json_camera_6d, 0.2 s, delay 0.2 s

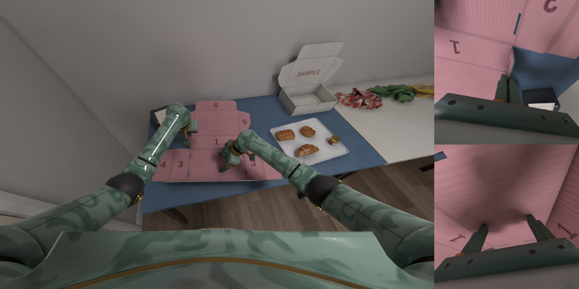R 21 86 715, -47 51 72, 0 82 -57, 84. L -143 -55 730, -1 25 97, -100 2 -1, 3. Base. Head 0 55. Camera 653, 0 -57 -82
{"right": {"position": [0.021, 0.086, 0.715], "rotation": [0.881, 0.271, 0.388, 0.002, 0.818, -0.575], "gripper": 0.084}, "left": {"position": [-0.143, -0.055, 0.730], "rotation": [0.018, 0.969, -0.245, -1.000, 0.016, -0.009], "gripper": 0.003}, "base": [0.000, 0.000, 0.000], "head": [0.000, 0.960]}

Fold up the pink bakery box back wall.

{"right": {"position": [0.021, 0.091, 0.723], "rotation": [0.884, 0.270, 0.382, -0.002, 0.819, -0.573], "gripper": 0.084}, "left": {"position": [-0.142, -0.007, 0.694], "rotation": [0.025, 0.965, -0.259, -1.000, 0.024, -0.005], "gripper": 0.003}, "base": [0.000, 0.000, 0.000], "head": [-0.002, 0.961]}
